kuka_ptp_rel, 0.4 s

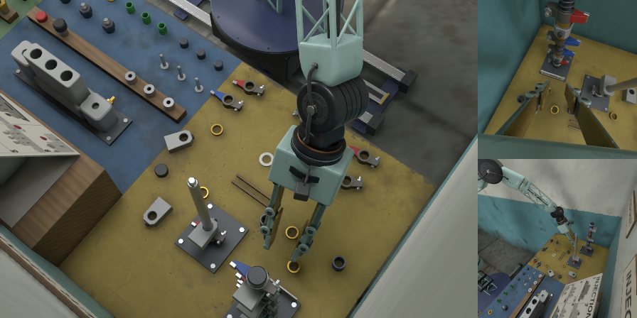R joints -44 63 75 -42 23 67, 878 685 106, 47 9 -88, 21 -98 1, 44. Torso joints 230. Camera 1136 862 1223, -28 -29 -91, -62 78 -6

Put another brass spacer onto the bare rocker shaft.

PTP_REL {A1 -0.49, A2 2.67, A3 -3.29, A4 1.97, A5 -0.21, A6 -2.63}
